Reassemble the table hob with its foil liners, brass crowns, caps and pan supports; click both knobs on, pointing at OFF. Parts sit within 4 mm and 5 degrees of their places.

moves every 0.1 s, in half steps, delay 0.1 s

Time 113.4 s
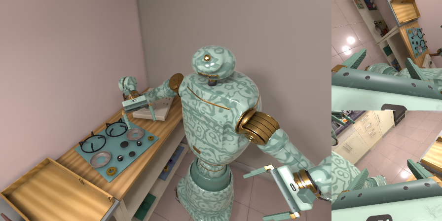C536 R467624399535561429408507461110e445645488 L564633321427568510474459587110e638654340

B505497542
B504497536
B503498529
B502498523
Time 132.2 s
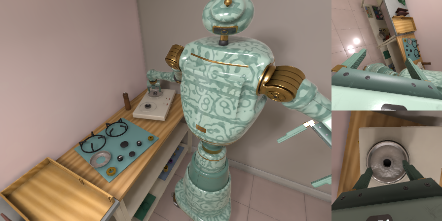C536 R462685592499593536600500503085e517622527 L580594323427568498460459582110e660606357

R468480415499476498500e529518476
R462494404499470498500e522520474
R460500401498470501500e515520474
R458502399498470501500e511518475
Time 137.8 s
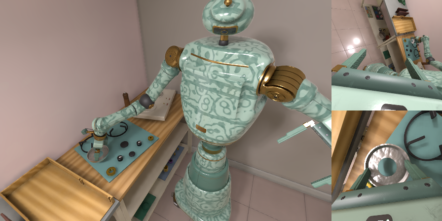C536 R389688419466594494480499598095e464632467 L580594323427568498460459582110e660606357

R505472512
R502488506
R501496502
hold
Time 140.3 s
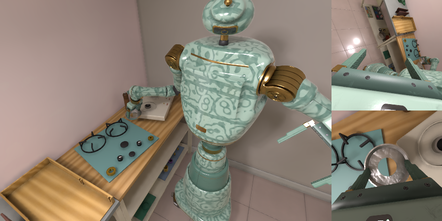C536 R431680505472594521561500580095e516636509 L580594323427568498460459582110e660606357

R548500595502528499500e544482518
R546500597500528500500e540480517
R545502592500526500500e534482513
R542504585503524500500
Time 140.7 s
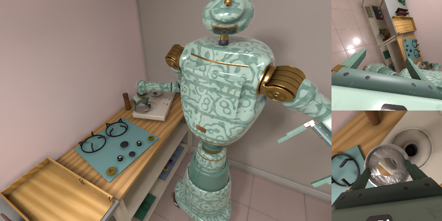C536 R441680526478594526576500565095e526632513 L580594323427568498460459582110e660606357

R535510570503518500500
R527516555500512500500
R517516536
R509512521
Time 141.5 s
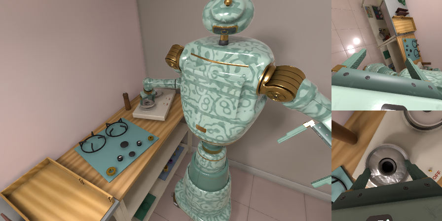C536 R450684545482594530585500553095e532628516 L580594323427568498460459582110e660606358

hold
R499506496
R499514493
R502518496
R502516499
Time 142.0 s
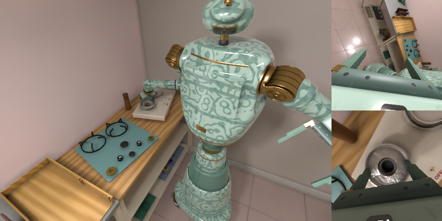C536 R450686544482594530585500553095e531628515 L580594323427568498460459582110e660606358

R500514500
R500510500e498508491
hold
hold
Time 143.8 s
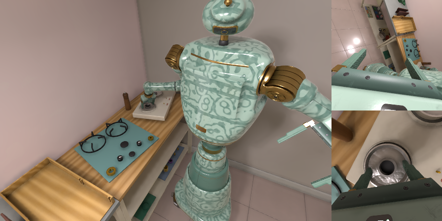C536 R451692544482594530585500553085e531630513 L580594323427568498460459582110e660606357

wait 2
L500500500
R500500500e499494498 L500502500e499498508
Re496486495 Le501492517
R500502500e495480494 Le502484522
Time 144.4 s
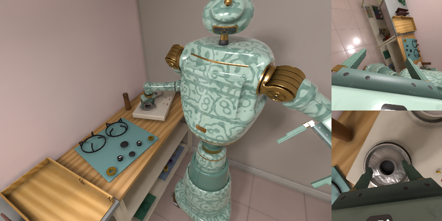C536 R450692544482594530585500553083e531630513 L580594322427568498460459582110e660606358

Re493476495 Le504480523
Re495474497 L500498500e504480523
R500498500e495474497 Le502480522
Re495478497 Le503482519
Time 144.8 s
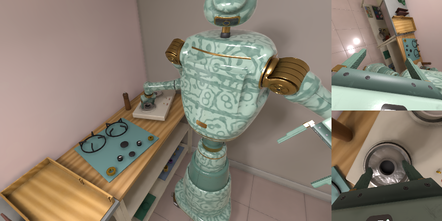C536 R450692544482594530585500553083e529625512 L580594323426568498460459582110e661602363

L500498500
R500498500e499494498 Le499494506
hold
hold
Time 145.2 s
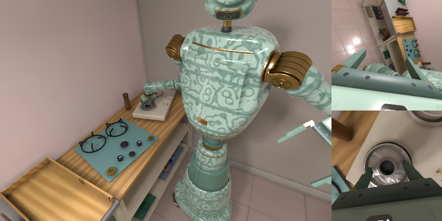C536 R450692544482594530585500553083e529622512 L580594323427568498460459582110e661599365

hold
hold
R502486496
R507472489
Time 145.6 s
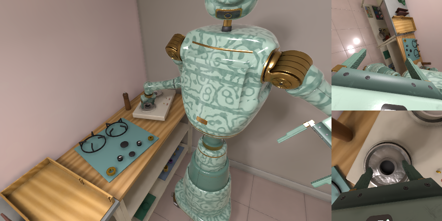C536 R451691543482594530585500553083e528621512 L580594323427568498460459582110e661599365

R512456474500496500500
R515448459500488500500
R517462442500476500500
R515482428500468500467e538492489
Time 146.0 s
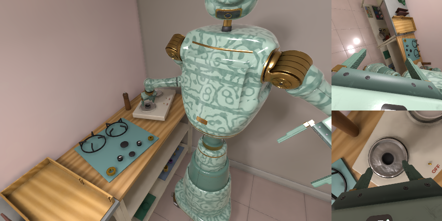C536 R453682537480594529581500559083e534620512 L580594323427568498460459582110e661599365

R514494423499464498500e534494488
R513500424499462498500
R513500424500462500500
R513500424500464500500
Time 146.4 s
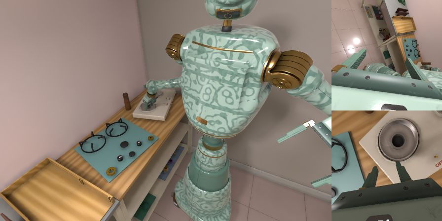C536 R456681520473594522562499579050e542618510 L580594323427568498460459582110e661599365

R514500426500464500500
R514500426498464501500e519490497
R514500426497464500500e515494496
R513498424499464498500
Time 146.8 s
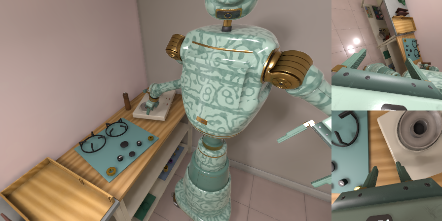C536 R460681503468594514538499592050e546615509 L580594323427568498460459582110e661599365

R513498424500462500500
R514500426500462500500
R513500427500464500500
R513500424500464500500e496504498
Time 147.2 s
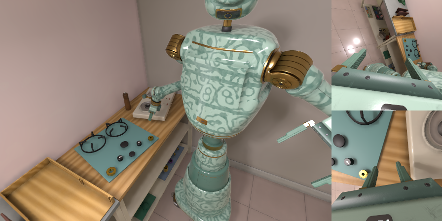C536 R463680487465594505511499599050e548614510 L580594323427568498460459582110e661599365

R515504420497464500500e494508492
R515512418497466500500
R515532420500474500500
R513552424500484500500
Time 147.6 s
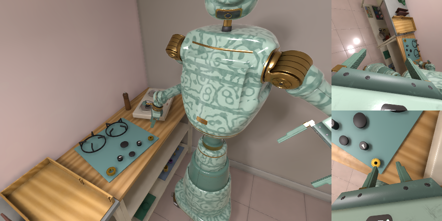C536 R466683469465594495485499599050e546616508 L580594323427568498460459582110e661599365

R502558446500492500500
R493556472e481522477
R491542489e484514484
R492524496e489508493
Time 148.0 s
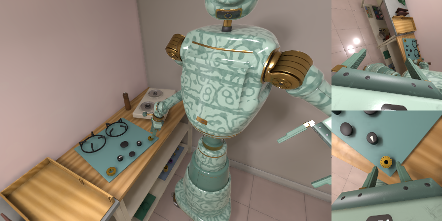C536 R466695459466594494479499598050e542622502 L580594323427568498460459582110e661599365

R496510501e494504499 L500500500
Re498500501
hold
R500500500
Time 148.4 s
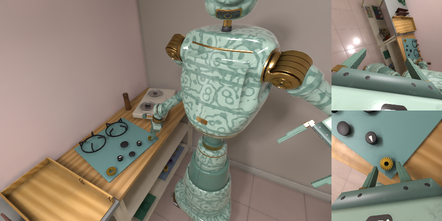C536 R465697459466594494479499598050e541623501 L580594323427568498460459582110e661599365

hold
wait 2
R499506498
R496512498499500498500
R493518498
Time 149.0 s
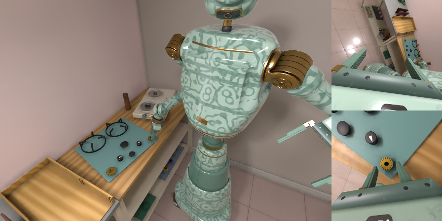C536 R465698459466594494479499598050e540623501 L580594323427568498460459582110e661599365

R492520499
R493518498
R496512498
hold
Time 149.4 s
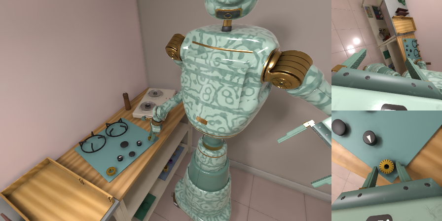C536 R464702458466594493479500598050e537624501 L580594323427568498460459582110e661599365

hold
R498500501498500501460
R498500501500500500460
R500500500500500500460
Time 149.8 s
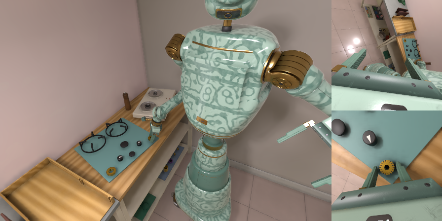C536 R463703458466594493479500598048e537625501 L580594323427568498460459582110e661599365

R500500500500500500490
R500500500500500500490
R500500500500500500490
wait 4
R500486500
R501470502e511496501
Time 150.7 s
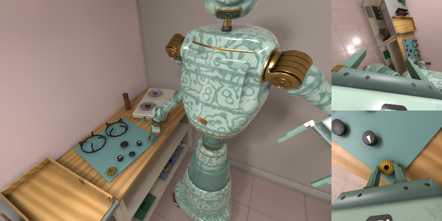C536 R463703458466594493479500598037e537625501 L580594323427568498460459582110e661599365

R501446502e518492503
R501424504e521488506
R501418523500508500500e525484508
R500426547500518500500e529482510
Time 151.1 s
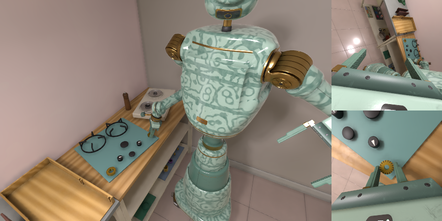C536 R463691459466594493479500598038e540623502 L580594323427568498460459582110e661599365

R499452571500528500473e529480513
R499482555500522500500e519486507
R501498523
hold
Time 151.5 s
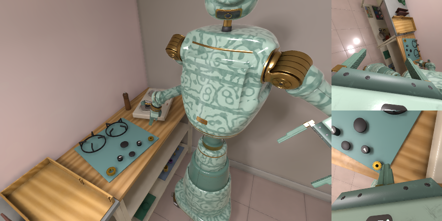C536 R463680470465594498495501600000e546619504 L580594323427568498460459582110e661599365

hold
R502504496500498500540
R502512490500494500540
R503524479500486500535
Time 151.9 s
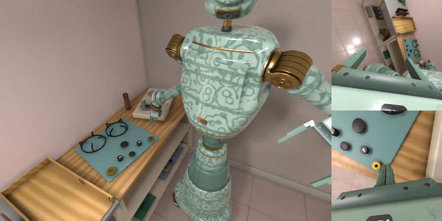C536 R464681470465594498495500600015e546619504 L580594323427568498460459582110e661599365

R506536469500480500500
R509542464500478500500
R509544464500478500500
R506542469500482500500e483510496
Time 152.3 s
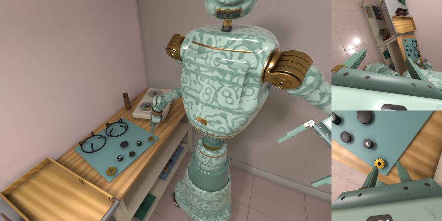C536 R465688464466594494482500598050e543620505 L580594323427568498460459582110e661599365

R502536477500486500500e486510493
R499524486500492500500
R496516493
hold
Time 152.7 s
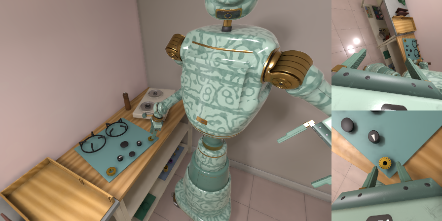C536 R465696459466594490471500596050e539622504 L580594323427568498460459582110e661599365

hold
hold
hold
hold
R499506498
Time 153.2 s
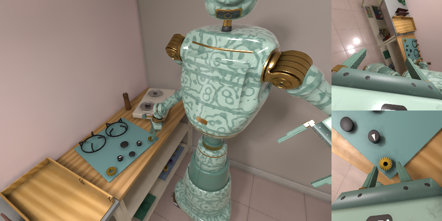C536 R465697459467594490471500596050e539622504 L580594323427568498460459582110e661599365

R498512494
R495518494
R493522495500498500500
R493518498
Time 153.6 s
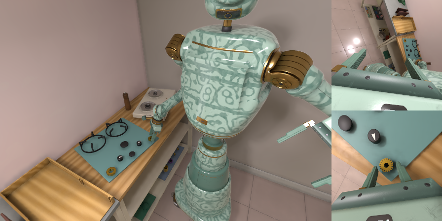C536 R464700458467594490471500596050e538623503 L580594323427568498460459582110e661599365

R494512499
hold
hold
R500500500500500500460
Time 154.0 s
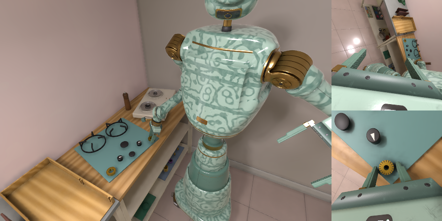C536 R464703458467594490470500595050e535624503 L580594323427568498460459582110e661599365

R500500500500500500460
R500500500500500500460
R500500500500500500490
R500500500500500500490
R500500500500500500490
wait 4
R500486500
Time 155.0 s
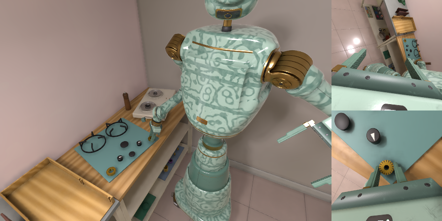C536 R464703457467594490470500595037e535624503 L580594323427568498460459582110e661599365

R500470500
R500446500e518492503
R501426504500502500500e524490504
R501418523500510500500e526484510
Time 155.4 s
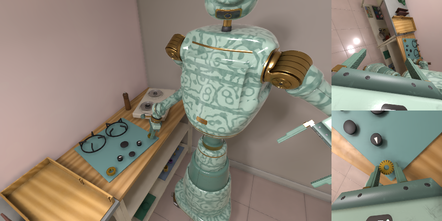C536 R464694458467594490470500596037e537623504 L580594323427568498460459582110e661599365

R500424544500516500500e529478513
R499450571500526500500
R500476591501534502500
R501492598501536502500
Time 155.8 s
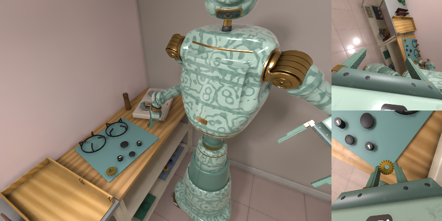C536 R464680469465594495486500599037e544618507 L580594323427568498460459582110e661599365

R501498598500536500500e526478512
R501500598500536500500e522482508
R501500598500536500500e516482510
R501500598502536499500
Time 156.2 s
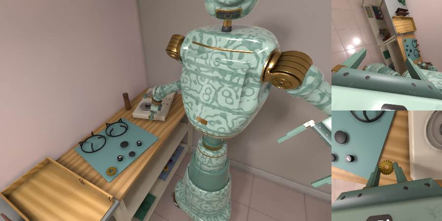C536 R464680491465594505513500599037e549613510 L580594323427568498460459582110e661599365

R501500598503536500500
R501500598501536502500
R502500597500536500500e502492509
R502498597502536499500e495498507
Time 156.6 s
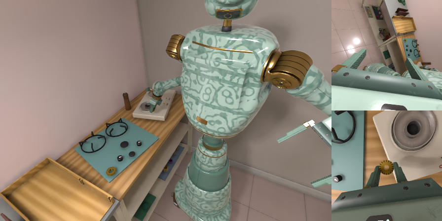C536 R464680513468594514540500592037e551610514 L580594323427568498460459582110e661599365

R502498597502536499500e490498510
R502500597500536500500e486498514
R501500598501536502500
R501498598503536500500
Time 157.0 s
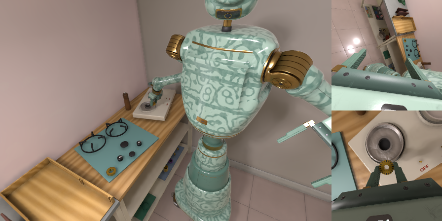C536 R464680534473594522563500578037e549609516 L580594323427568498460459582110e661599365

R501498595502536499500
R501498595500536500500e470502517
R501500598500536500500e467504517
R502500597502536499500e461502519
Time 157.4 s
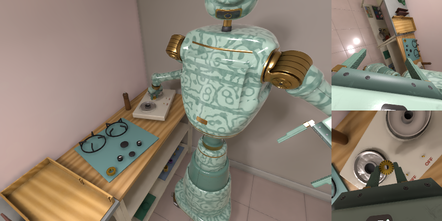C536 R465680556480594529582500557037e543608520 L580594323427568498460459582110e661599365

R501498595502534499500
R500500591503532500500
R500502585501530502500
R500506572500522500500
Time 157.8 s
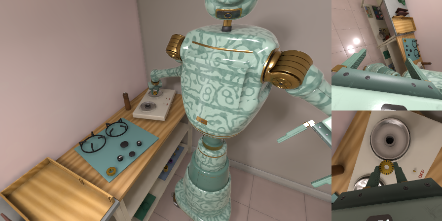C536 R465681577489594533594499534037e533608526 L580594323427568498460459582110e661599365

R500510557502514499500
R501510538
R501508523502502499500
R502504512
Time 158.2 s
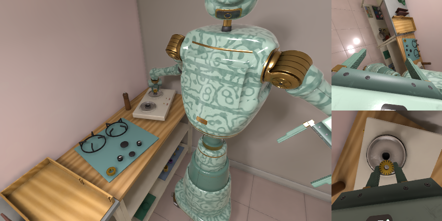C536 R465683588492594534597499525037e525607529 L579594323427568498460459582110e661599365

hold
hold
hold
hold
R496502511
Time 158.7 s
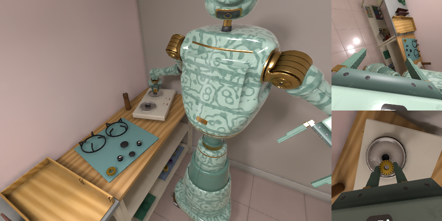C536 R465683589492594535597499525037e524607530 L580594323427568498460459582110e661599365

R492508522
R492516528
R492522528
R496522517
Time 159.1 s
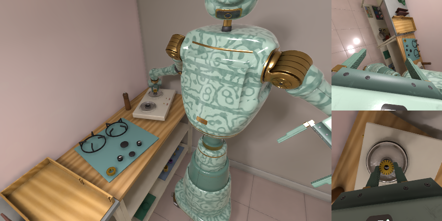C536 R464686594493594534597498525037e519606531 L580594323427568498460459582110e661599365

R498518504
R500516500
R500512500
R500506500
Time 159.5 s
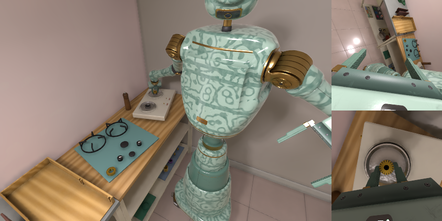C536 R463690595493594535597499525037e514607530 L580594323427568498460459582110e661599365

hold
hold
R500502500500500500513
hold
hold
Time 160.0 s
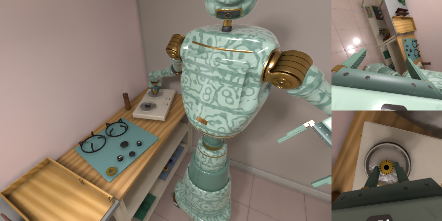C536 R463691595492593535597499525050e514607530 L580594323427568498460459582110e661599365

hold
hold
hold
R501488494
R501474489e529502497
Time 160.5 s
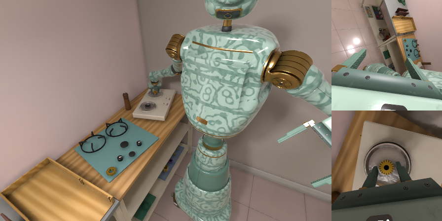C536 R463690595492593535597499525050e513607530 L580594323427568498460459582110e661599365

R501458473500498500500
R499450454500492500500
R490466428501484502500
R482486409501478502515
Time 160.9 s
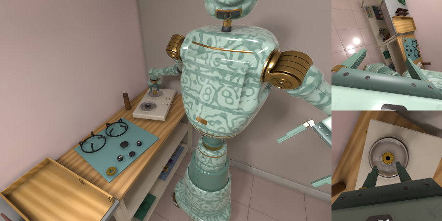C536 R463681587491593535596499529050e523607530 L580594323427568498460459582110e661599365

R477496397501476502500e538518471
R476500395501474502500e530520470
R476502395501474502500e524518472
R476502395500474500500e518518475
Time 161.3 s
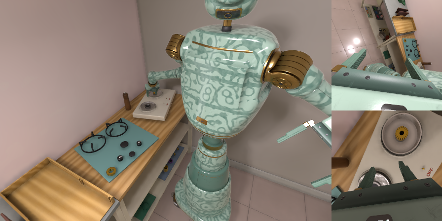C536 R458680565483592534589499546065e532610524 L580594323427568498460459582110e661599365

R476500395500474500500e514518476
R474500397501474502500e509518477
R474500397501474502500e505518475
R474500397501474502500e501518476
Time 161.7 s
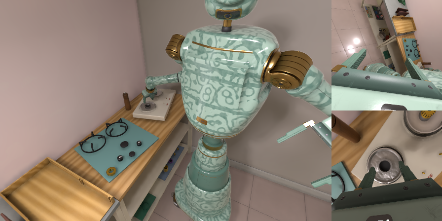C536 R452681542476592531578499563065e536614518 L580594323427568498460459582110e661599365

R474500397501474502500e498518476
R475500398501474502500e494520477
R475500398501474502500e490522475
R477500397501474502500e487522475
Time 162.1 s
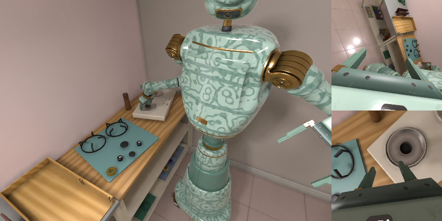C536 R447680519469591527564499577065e535618513 L580594323427568498460459582110e661599365

R476500395500474503500e483522473
R475500398500474503500e480522473
R475500398500474503500e474522472
R474498397501474502500e471522472
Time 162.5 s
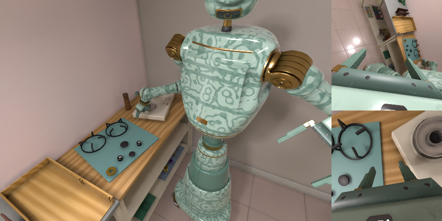C536 R442680496463590521547499588065e531624507 L580594323427568498460459582110e661599365

R475498398501474502500e467522470
R475500398500474503500e468522467
R477500397498474501500
R477498397498474501500
